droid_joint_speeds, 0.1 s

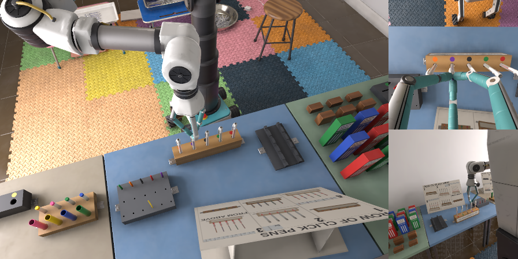R joints 55 63 -73 125 69 -85 9, 456 -266 910, 1 3 -100, 62 79 3, 1, tips 0 -8 200, 6 3 201, -6 3 200. Torso joints 447. Camera 827 -406 1556, -50 20 -84, 43 90 -4

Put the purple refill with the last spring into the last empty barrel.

[0.00, 0.00, 0.00, 0.00, 0.00, 0.00, 0.00, 0.97, 0.000, 0.000, 0.000, 0.014, 0.002, 0.002, -0.014, 0.002, 0.002, 0.000]
